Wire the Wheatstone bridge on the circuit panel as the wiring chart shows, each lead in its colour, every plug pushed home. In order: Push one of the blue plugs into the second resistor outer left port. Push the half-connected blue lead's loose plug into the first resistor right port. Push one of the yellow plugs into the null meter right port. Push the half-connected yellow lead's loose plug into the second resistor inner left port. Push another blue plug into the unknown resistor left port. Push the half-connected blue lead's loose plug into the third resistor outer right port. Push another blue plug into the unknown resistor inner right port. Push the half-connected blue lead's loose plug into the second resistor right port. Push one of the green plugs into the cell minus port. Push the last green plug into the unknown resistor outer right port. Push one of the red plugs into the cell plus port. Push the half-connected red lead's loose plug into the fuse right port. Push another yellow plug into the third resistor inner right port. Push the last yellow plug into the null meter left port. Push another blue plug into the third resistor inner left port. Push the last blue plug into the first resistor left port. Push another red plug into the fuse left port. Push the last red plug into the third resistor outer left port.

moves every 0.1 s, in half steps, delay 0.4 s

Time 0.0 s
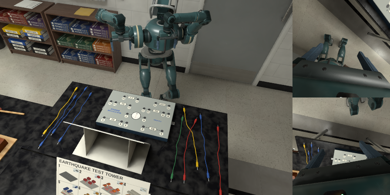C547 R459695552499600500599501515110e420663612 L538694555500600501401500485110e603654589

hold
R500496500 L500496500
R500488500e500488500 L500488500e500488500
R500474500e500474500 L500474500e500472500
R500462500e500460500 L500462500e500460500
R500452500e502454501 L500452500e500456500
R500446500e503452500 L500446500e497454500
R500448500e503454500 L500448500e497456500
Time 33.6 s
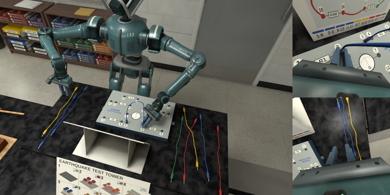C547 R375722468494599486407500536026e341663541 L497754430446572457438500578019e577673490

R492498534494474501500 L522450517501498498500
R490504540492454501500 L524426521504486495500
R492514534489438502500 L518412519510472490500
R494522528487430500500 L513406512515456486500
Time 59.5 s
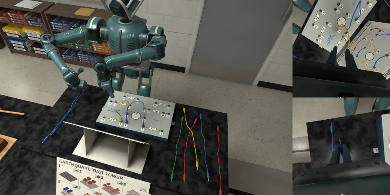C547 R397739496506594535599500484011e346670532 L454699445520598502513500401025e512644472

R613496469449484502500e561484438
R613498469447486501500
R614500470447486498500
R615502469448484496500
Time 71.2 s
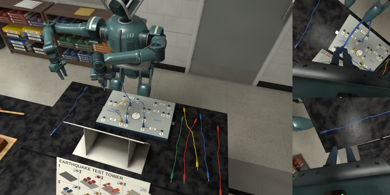C547 R363722508514599495464500407026e333672582 L444697463494596527598501519011e522647470

L596502509527440520500
L596508509523442522500
L592514506521442526500
L590524507517442528500
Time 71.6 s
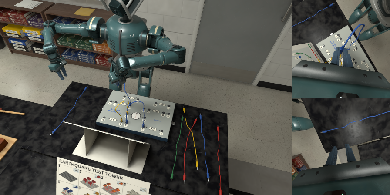C547 R363722508514599495464500407026e333672582 L464695465471587540581501558011e552653475

L582538507514444528500
L568566506512448527500
L550594503508454523500
L532614501504470515500
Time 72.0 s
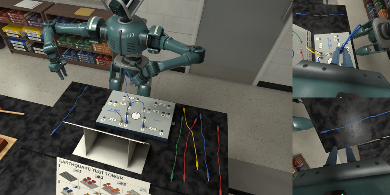C547 R363722508514599495464500407026e333672582 L484698467440573533549501587011e581664494

L519622502500486507500
L510620500
L506608499500498500500
L504588498
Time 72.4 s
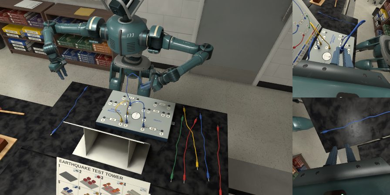C547 R363722508514599495464500407026e333672582 L497713468419558512515500599011e593672515

L503568500
L500550500e490506477
L500536500e490502480
L500518500
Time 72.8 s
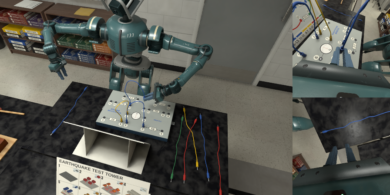C547 R363722508514599495464500407026e333672582 L498737468417556509511500599011e591675510

L500506500
hold
hold
hold
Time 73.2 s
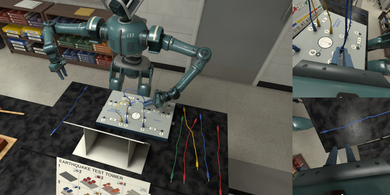C547 R363722508514599495464500407026e333672582 L499747468418556509511500599011e589676507

hold
hold
L499506502
L498510503
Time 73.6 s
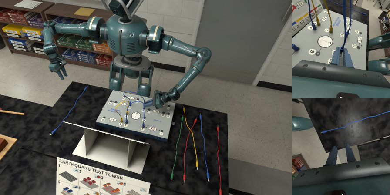C547 R363722508514599495464500407026e333672582 L498747468418556509511500599011e589676507

L498512503
L499512502
L500510500
L500508500
L500506500
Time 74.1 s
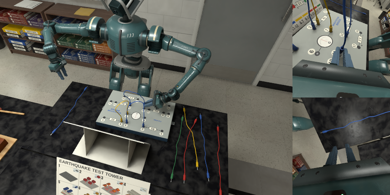C547 R363722508514599495464500407026e333672582 L498748469418556509511500599011e589677506

hold
hold
hold
L500510500
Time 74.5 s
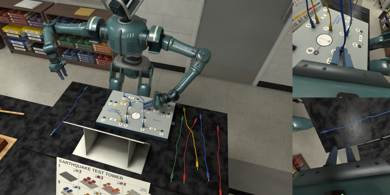C547 R363722508514599495464500407026e333672582 L498750469418556509511500599011e588677505

L500520500
L500526500
L500524500
L500524500
L500522500
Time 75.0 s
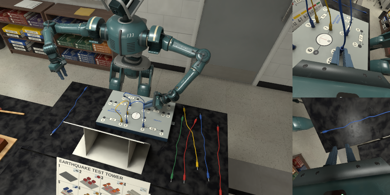C547 R363722508514599495464500407026e333672582 L498751469417556509511500599011e588678505

hold
hold
hold
L500508500
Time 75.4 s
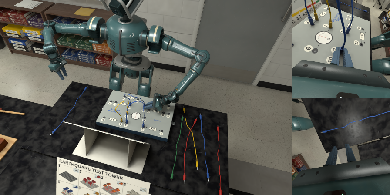C547 R363722508514599495464500407026e333672582 L498754469417555509511500599011e587679504

L500498500
hold
L500496500
hold
hold
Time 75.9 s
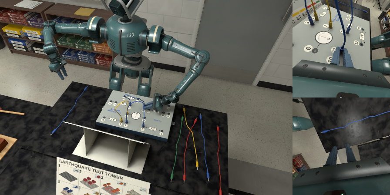C547 R363722508514599495464500407026e333672582 L498754469417555509511500599011e587678504

L500496500500500500510
hold
L500498500
hold
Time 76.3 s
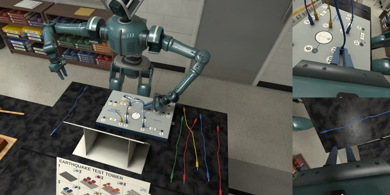C547 R363722508514599495464500407026e333672582 L498754469418556509511500599011e587678504

R507502500498494496500 L513494500
R521506506497484490500 L535478496
R530516510496466482500 L559460491
R534530511496448472500 L576446489
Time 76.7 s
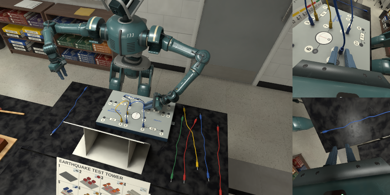C547 R363722508514599495464500407026e333672582 L498753469418556509511500599021e587678504

R533538509496438465500 L581442485499510492500
R531540508499436464500 L576444479496528479500
R528542509505434464500 L560448463492540467504
R527546508509432464500 L539456444487546460500
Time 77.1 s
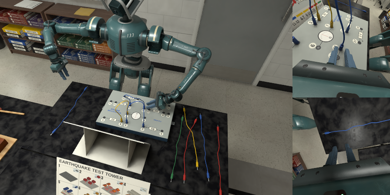C547 R367724509524597496481501402026e333673583 L507748468418556509511500599021e592675513

R522548507512434467500 L524462431484548458500
R521548506515434469500e511528408 L517464428481550461500
R518548506522434471500 L515462426477550463500e445468419
R515548506525434474500 L513462425473550465500e447464431
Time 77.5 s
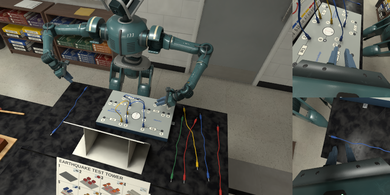C547 R374733511547587514528501404026e333677574 L522736462432570522531501595026e591673511

R513556512523444480500 L515462426474544471500e450474440
R516568519515460486500 L515466429480536477500e456478455
R514558518508478493500 L511476448486522485500
R507530510 L504486475492510494500
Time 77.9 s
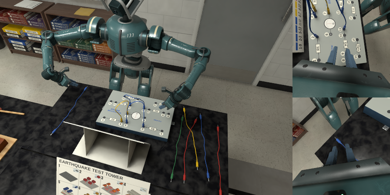C547 R378743512550571549569500428026e337684553 L526728447462588529562501578025e581668494

R500508503
R500500500
hold
R507510510500492500500
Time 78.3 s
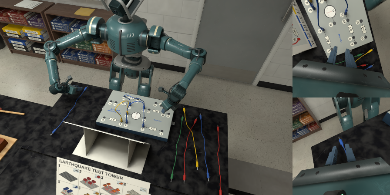C547 R381755515542561567585499448026e342691545 L529722435481595524578500563025e574664487

R519526532500478500500
R525536544502470501500
R523532542500470500500
R517528530500478500500
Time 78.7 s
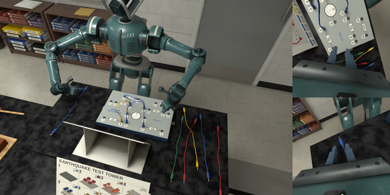C547 R381755516541562567585499448026e342691545 L529722435481595523578500563025e574664488

R510526520
R504518511
hold
hold
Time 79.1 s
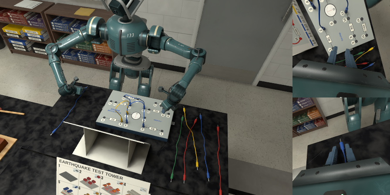C547 R385762524527561574594500466026e344695543 L529722435481595523578500563025e574664488

R500504503500500500474
hold
hold
L501500498
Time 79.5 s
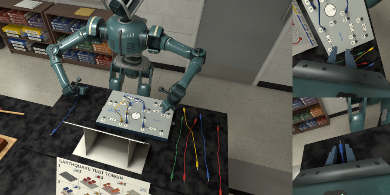C547 R386764525525561575595500468026e344695543 L529722435481595523578500563025e574664488

hold
hold
hold
hold
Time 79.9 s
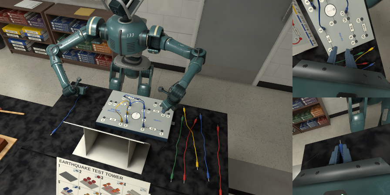C547 R386764526524561575595501469012e344695543 L529722435481595523578500563025e574664488

R506476499
R512448494496500499500
R530436477482490504500
R550444463470480507500
R563460455458472509500
R567474453450468507500
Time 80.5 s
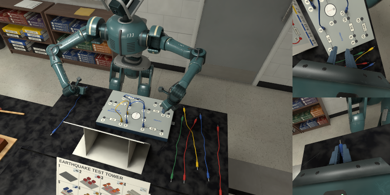C547 R387761525525561575595500469012e343693544 L529722434481595523578500563025e574665487

R569480454444466505500e517478460
R569482454443464503500
R567482453444464498500
R569482451442464494500
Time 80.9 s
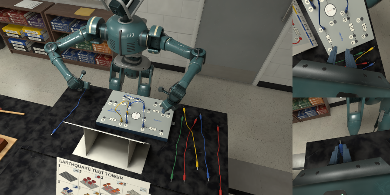C547 R397751518510579561599500484012e345689538 L529722434481595523578500563025e574664487

R567482453444466491500
R569484454445464487500
R569484454446464482500
R568484456448464479500
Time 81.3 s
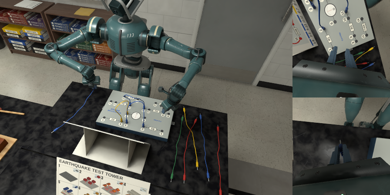C547 R412747508498597524599500510012e349686530 L529722434481595523578500563025e574665487

R568482456448466476500
R568484456450466473500
R569486454455468474500
R565492456462472474500
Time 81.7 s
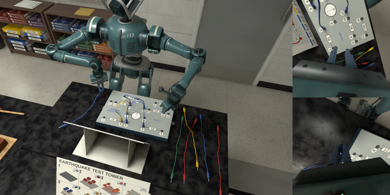C547 R426744498506599484593500536012e351686527 L529722434481595523578500563025e574665487

R553510465476480482500
R538526473489490492500
R520534483
R508534493
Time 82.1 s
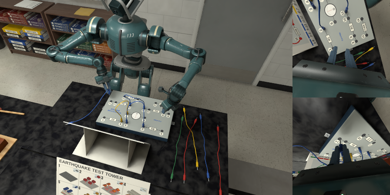C547 R441740488530585457582500557012e351692529 L529722435481595523578500563025e574665488

R500522500
hold
R498502499
hold
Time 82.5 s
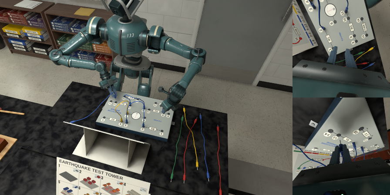C547 R448745483538579452578500563012e354697528 L529722434481595523578500563025e574665487

hold
hold
R500504497
R498508496498500499500
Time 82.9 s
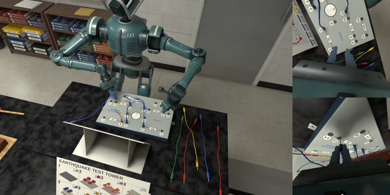C547 R448747483538579452578500563012e355698528 L529722435481595523578500563025e574665488

R497510498
R498510499
R500510500
R502510501
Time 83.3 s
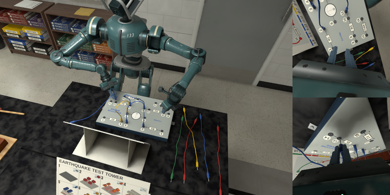C547 R448748483538579452578500563012e354698528 L529722435481595523578500563025e574665487

hold
R500502500
hold
hold
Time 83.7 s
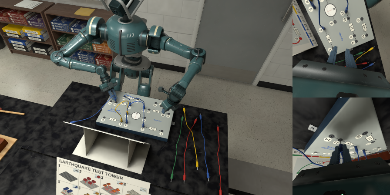C547 R447750483539579452578500563012e354699529 L529722435481595523578500563025e574665487

R500512500
R500522500
R500528500
R500524500
R500524500
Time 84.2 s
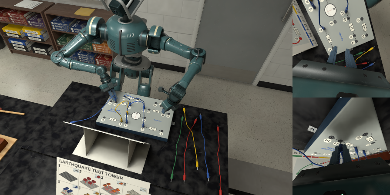C547 R447751483539579452578500563012e354699529 L529722435481595523578500563025e574665488

R500524500
R500518500
hold
hold
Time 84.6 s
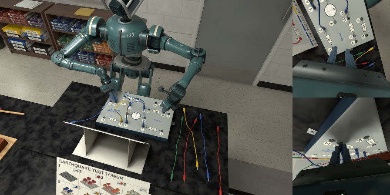C547 R447754483539578451578500563012e355701530 L529722435481595523578500563025e574665488

R500508500
R500500500
R500498500
hold
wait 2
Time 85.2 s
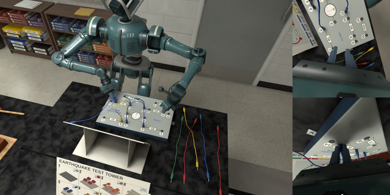C547 R447754483539578451578500563012e355701530 L529722435481595523578500563025e574665488

R499498502500500500511
hold
hold
hold
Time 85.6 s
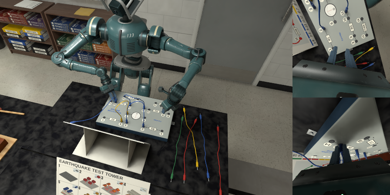C547 R447754483539579452578500563012e355701529 L529722434481595523578500563025e574665488

R499496502
R492472511
R482442521
R478410523
